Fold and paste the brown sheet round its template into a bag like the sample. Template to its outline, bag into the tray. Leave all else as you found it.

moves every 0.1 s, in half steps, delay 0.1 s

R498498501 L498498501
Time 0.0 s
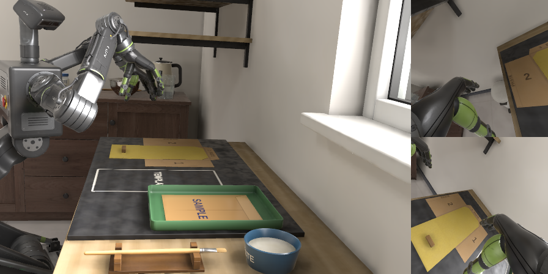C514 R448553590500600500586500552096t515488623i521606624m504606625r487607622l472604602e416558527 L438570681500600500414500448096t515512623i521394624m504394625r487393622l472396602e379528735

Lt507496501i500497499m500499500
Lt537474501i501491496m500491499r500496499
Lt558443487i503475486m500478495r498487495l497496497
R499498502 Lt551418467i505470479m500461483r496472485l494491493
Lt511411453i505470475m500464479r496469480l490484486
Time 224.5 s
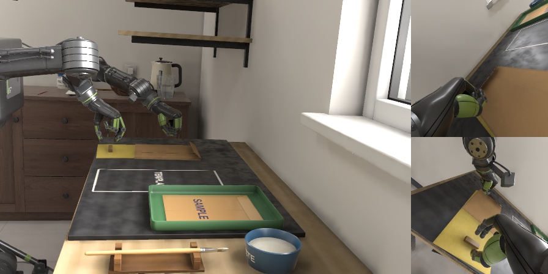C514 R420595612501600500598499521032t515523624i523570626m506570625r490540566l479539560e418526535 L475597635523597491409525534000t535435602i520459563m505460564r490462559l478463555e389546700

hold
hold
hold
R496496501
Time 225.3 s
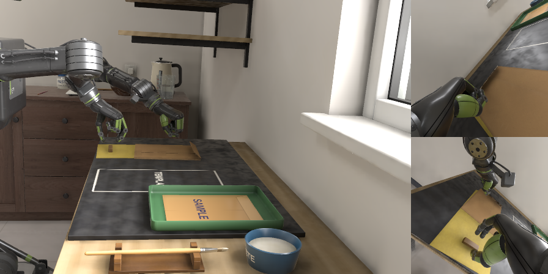C514 R421596612500600500598500521032t515523624i523570626m506570625r490540566l479539560e419526536 L477598634523597491409524534000t535435602i520459563m505460564r490462559l478463555e389546700

L495536497507502514500
L497538497507502514500
L496530499504500509500
L496520499501500504500
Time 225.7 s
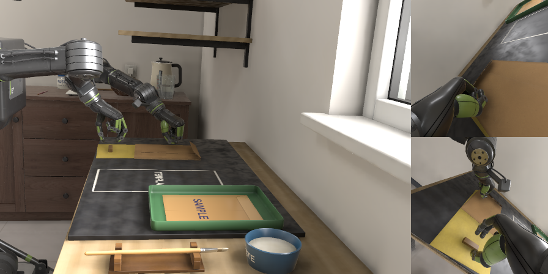C514 R421596612500600500598500521032t515523624i523570626m506570625r490540566l479539560e419526536 L476604634515599494408516536000t535435602i520459563m505460564r490462559l478463555e391547697

L498512499
L498510499
L498510499
hold
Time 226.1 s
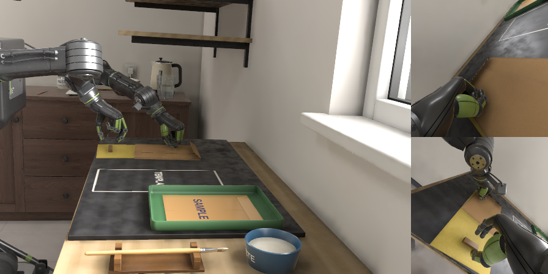C514 R421596612500600500598500521032t515523624i523570626m506570625r490540566l479539560e419526536 L476608634514599495408515536000t535435601i520459563m505460564r490462559l478463555e391548696

L498508499
hold
Lt500500501
R500500500
R500514500 Lt500501502
R498528501
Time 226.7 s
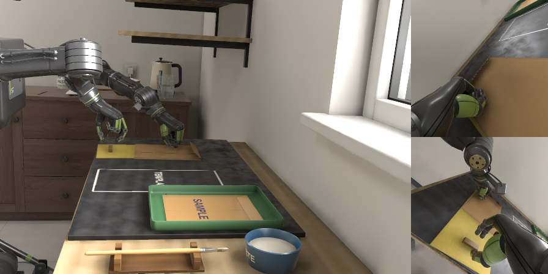C514 R421596612500600500598500521032t515523624i523570626m506570625r490540566l479539560e419526536 L476608634513599494408515536000t535434601i520459563m505460564r490462559l478463555e391549696

R498532501
R498526499 Lt499501501
R498516499
hold
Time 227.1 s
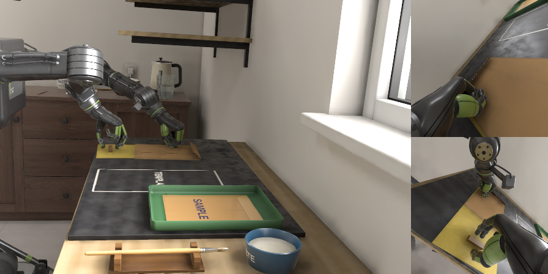C514 R421602612500600500598500521032t515523624i523570626m506570625r490540566l479539560e420530537 L476608634513599494408515536000t535434602i520459563m505460564r490462559l478463555e391549696

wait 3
R501500498
hold
R499502498 Lt499501502
Rt500505500i500494500m500495500
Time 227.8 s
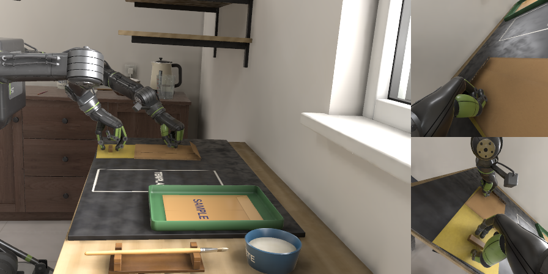C514 R421603612500600500598500521032t515523624i523570626m506570625r490540566l479539560e420531537 L476608634513599494408515536000t535434602i520459563m505460564r490462559l478463555e391549696

hold
Rt500505500i500494500
Rt500505500i500493500m500495500
Ri500494500m500495500
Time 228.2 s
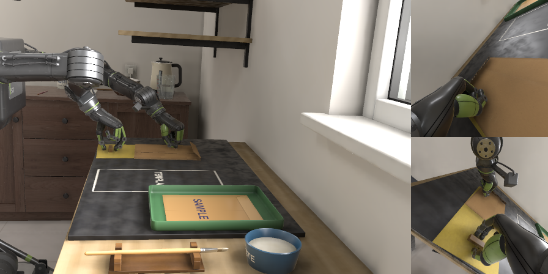C514 R421603612500600500598500521024t515527624i524565626m506566625r490540566l479539560e420531537 L476608634514599494408515536000t535434602i520458563m505460564r490462559l478463555e391549696

R500502500t500504500i500493499
Rt500504500i500492499m500495500
Rt500505500i500493499m500495500 Lt499502501
R496500499t500505500i500499500m500498500
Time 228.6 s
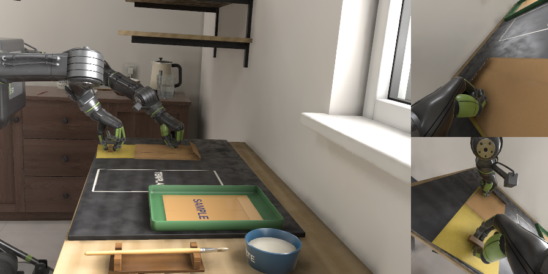C514 R421603612500600500598500521014t515531625i524560626m506561625r490540566l479539560e420531537 L476608634514599494408515536000t534434602i520458563m505460564r490462559l478463555e391549696

Rt500502499i499497499
Rt501510497i498493498m500495498r500500499l500500499
Rt502517494i498488496m500490496r500500497l500500497
Rt503522491i497485494m500488494l501500497
Rr500500497
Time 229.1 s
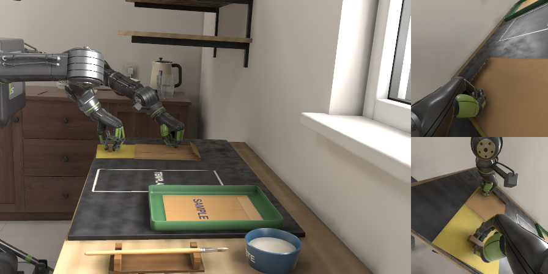C514 R421603612500600500598500521010t515534624i524558626m506559625r490540565l479539559e420531537 L476608634513599494408515536000t534435602i520459563m505460564r490462559l478463555e391549696

R498502499t502523492i497486495r500500497l501501497
hold
Rt503523491r500500497
R498500499r500501497l500500498
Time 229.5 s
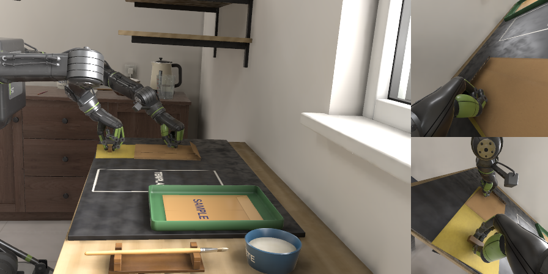C514 R421603612501600500598499521008t515534624i524557626m507558625r490540561l479540555e420531537 L476608634513599494408515536000t534435601i520459563m505460564r490462559l478463555e391549696

hold
Rr500501497l500500498 Lt499501502
hold
hold
R500500500500502500500r500501499l500501499
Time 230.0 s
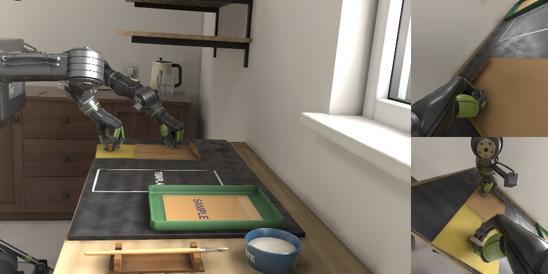C514 R421603612500600500598500521008t515534624i524557626m507558625r490541557l479540552e420531537 L476608634513599494408515536000t534435602i520459563m505460564r490462559l478463555e391549696

R504500501500504500500
R506500502500504500500
R508498502500506500500r499501499l500501499
R508498502500506500500
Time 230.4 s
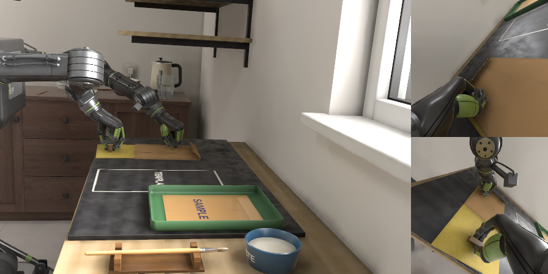C514 R421603613500600500598500518009t515534624i524557626m507557625r490542557l478541551e420532538 L476608634514599494408515536000t534434602i520458563m505460564r490462559l478463555e391549696

R510498503500506500500 Lt499502501
R508498502500506500500
R506498502500506500500
R504498501
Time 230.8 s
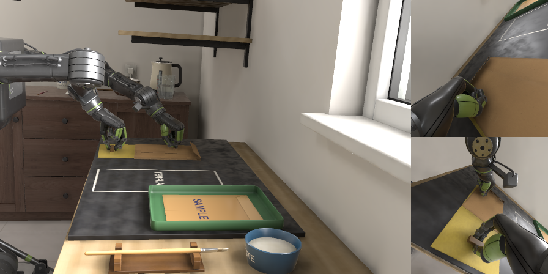C514 R423603613500600500599500514009t515534624i524557626m507558625r490543556l478542551e420532539 L476608634513599494408515536000t534435601i520459563m505460564r490462559l478463555e391549696

hold
R500498500
Lt499502502
hold
L498510499
L498516499
L498520501
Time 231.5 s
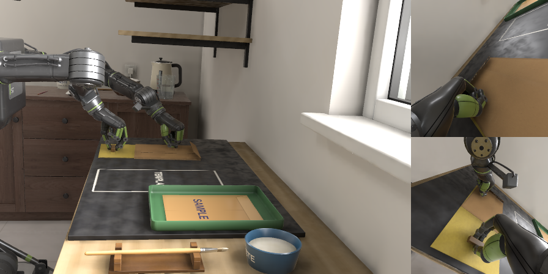C514 R423603614500600500599500513008t515534624i524557626m507558625r490543556l478542551e420532539 L476608634514599494408515536000t534435601i520459563m505460564r490462559l478463555e391549696

L498524501
L498526501
Lt499502503
hold
Lt499503504
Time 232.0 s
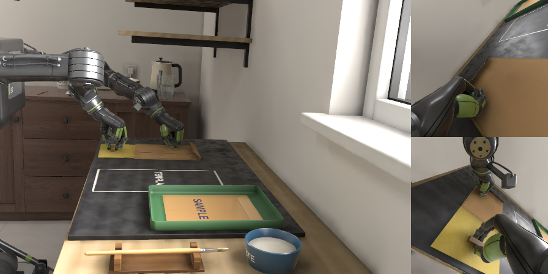C514 R423603614500600500599500513008t515534624i524557626m507558625r490543556l478542551e420532539 L476608634514599493408516536000t534434601i520458563m505460564r490462559l478463555e391549696

hold
Rt505523491i498488495r500501500 L498528499
L498530499t499504504
L498534499
L498538499
L498540501t500504504
hold
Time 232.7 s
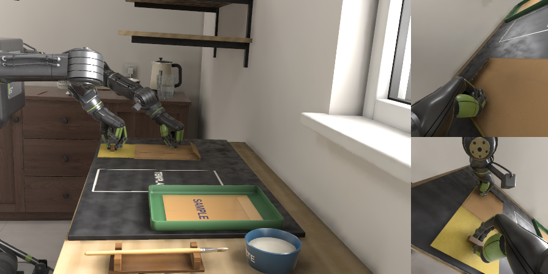C514 R423603614500600500599500513008t516534624i525557626m507558625r490543556l478542551e420532539 L476608634515599493408516536000t534434601i520458563m505460564r490462559l478463555e391550696

Lt500505505
L498540499
hold
L498542499
L498544499t499506506
L498548499
L498550499
L498552499t499506505
